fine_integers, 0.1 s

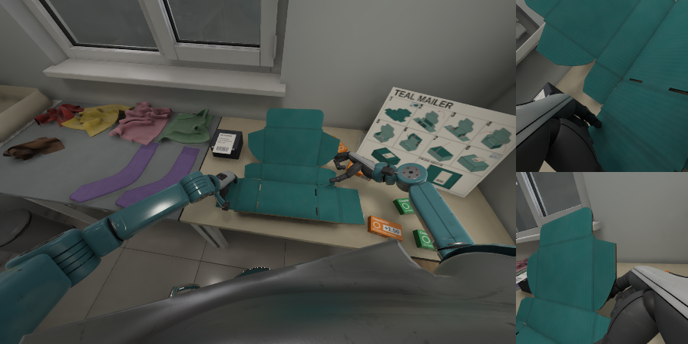R 418 -352 103, 16 80 -58, 98 -19 1, 49, tips 15 4 125, 15 92 126, 6 43 74. L 459 23 15, 1 -1 -100, -81 58 -1, 61, tips 14 7 124, 14 -96 126, 6 -44 74. Base. Head -13 56. Camera 121 -15 617, 55 -12 -82, -22 -98 0
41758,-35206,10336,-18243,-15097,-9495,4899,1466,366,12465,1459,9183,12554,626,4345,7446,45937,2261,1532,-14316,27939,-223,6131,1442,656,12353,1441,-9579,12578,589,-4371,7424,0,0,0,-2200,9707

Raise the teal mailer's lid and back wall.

38757,-34629,11506,-16905,-16100,-8735,4807,1471,364,12465,1478,9017,12570,616,4359,7379,45778,2404,230,-14335,27962,-61,4638,1595,-67,12556,1640,-9983,12575,591,-4373,7436,14,-9,-1,-2206,9707
